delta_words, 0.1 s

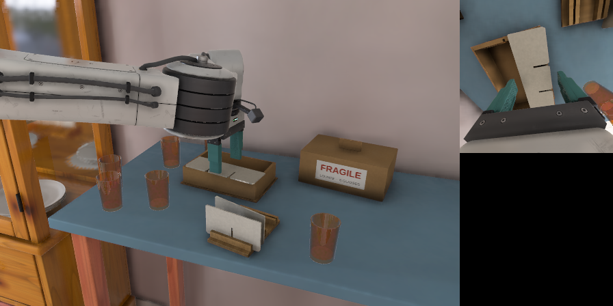R -8 386 853, 0 100 0, -52 0 -86, 83. Base. Camera 461, 0 39 92, 100 0 0

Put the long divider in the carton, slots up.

R right 1 down 6 near 1 B500500500
